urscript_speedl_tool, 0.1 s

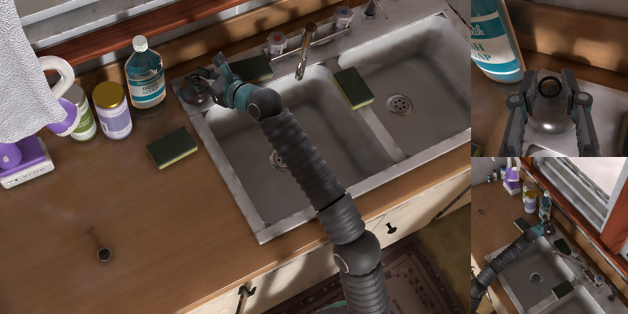R -38 1150 796, -68 42 60, 66 0 75, 27. Camera 1407, 5 89 45, 100 -5 0

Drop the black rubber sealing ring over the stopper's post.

speedl(in_tool([-0.072, 0.003, 0.033, 0.00, 0.00, 0.00]), a=5)
rq_move(206)
